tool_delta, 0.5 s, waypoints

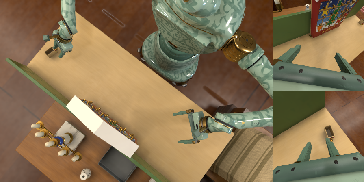R -410 1238 329, -47 83 -31, -55 0 84, 46. L 182 1086 -55, -70 71 -13, -18 0 98, 110. Base. Camera 1335, 0 100 10, 100 0 0

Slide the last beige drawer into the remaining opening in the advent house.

R500544519498501502500 L501500499500500500500 B500500500
